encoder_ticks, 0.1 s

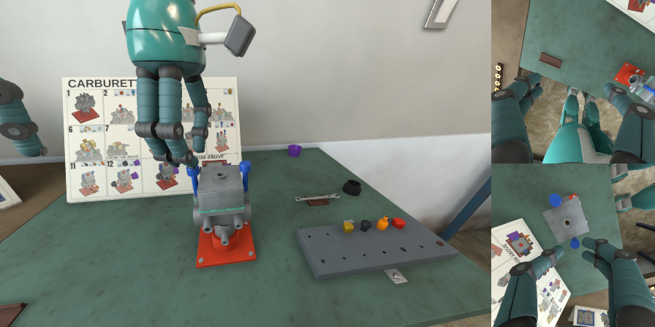R joints 91 28 -65 95 -93 98 105, 407 28 196, 0 0 -100, -94 35 0, 26, tips 0 -22 145, 12 21 146, -12 21 147. L joints 85 79 -67 125 -81 87 -5, 369 239 221, 0 -1 -100, 35 -94 1, 95, tips 0 56 146, 12 -55 147, -12 -56 147. Torso joints 481. Base. Head -9 29. Camera 198 -14 284, 87 -13 -48, -15 -99 0
3085,2364,1311,3133,985,3158,3247,26,0,-22,145,12,21,146,-12,21,147,3015,2947,1291,3465,1126,3041,1996,95,0,56,146,12,-55,147,-12,-56,147,481,0,0,2048,1950,2374

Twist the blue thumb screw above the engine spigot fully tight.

3080,2367,1308,3142,975,3149,3250,24,0,-20,145,12,20,146,-12,19,147,3015,2947,1291,3465,1126,3041,1996,95,0,56,146,12,-55,147,-12,-56,147,481,0,0,2048,1952,2373
